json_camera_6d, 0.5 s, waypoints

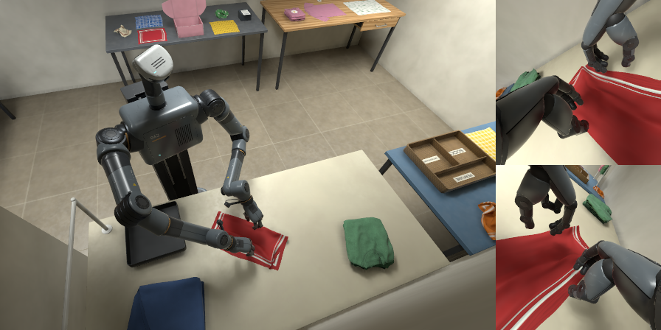R -27 397 1171, -5 58 81, 100 -2 7, 32, tips 17 23 123, 26 71 125, 6 72 124, -15 71 121. L 20 293 1242, -4 59 81, -70 -59 39, 32, tips 17 -22 123, 26 -71 125, 6 -71 124, -13 -40 67. Base. Camera 1252, 4 -59 -81
{"right": {"position": [-0.027, 0.397, 1.171], "rotation": [-0.054, -0.813, 0.580, 0.997, -0.016, 0.070], "gripper": 0.032, "thumb": [0.017, 0.023, 0.123], "index": [0.026, 0.071, 0.125], "middle": [0.006, 0.072, 0.124], "ring": [-0.015, 0.071, 0.121]}, "left": {"position": [0.020, 0.293, 1.242], "rotation": [-0.708, 0.551, -0.441, -0.705, -0.590, 0.395], "gripper": 0.032, "thumb": [0.017, -0.022, 0.123], "index": [0.026, -0.071, 0.125], "middle": [0.006, -0.071, 0.124], "ring": [-0.013, -0.040, 0.067]}, "base": [0.000, 0.000, 0.000]}

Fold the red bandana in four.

{"right": {"position": [-0.024, 0.414, 1.200], "rotation": [-0.053, -0.813, 0.580, 0.997, -0.016, 0.070], "gripper": 0.032, "thumb": [0.017, 0.023, 0.123], "index": [0.026, 0.071, 0.125], "middle": [0.006, 0.072, 0.124], "ring": [-0.015, 0.071, 0.121]}, "left": {"position": [0.019, 0.314, 1.270], "rotation": [-0.708, 0.551, -0.441, -0.705, -0.589, 0.395], "gripper": 0.032, "thumb": [0.017, -0.022, 0.123], "index": [0.026, -0.071, 0.125], "middle": [0.006, -0.071, 0.124], "ring": [-0.013, -0.041, 0.067]}, "base": [0.000, 0.000, 0.000]}
